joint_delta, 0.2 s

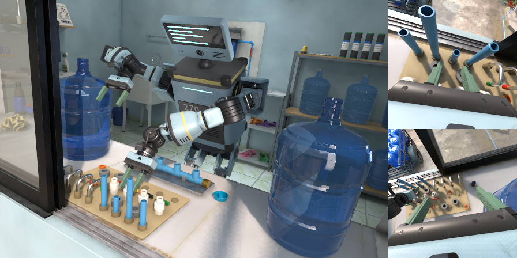R joints 149 57 -110 129 69 -73 77, 512 -239 344, 67 -1 -74, -1 -100 0, 110. L joints 114 9 -117 73 51 -53 89, 684 41 101, 67 0 -75, 1 -100 1, 44. Torso joints 426. Base. Camera 1354 643 608, -84 -45 -29, -50 86 10

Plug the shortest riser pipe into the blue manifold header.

L493493501480504507489500
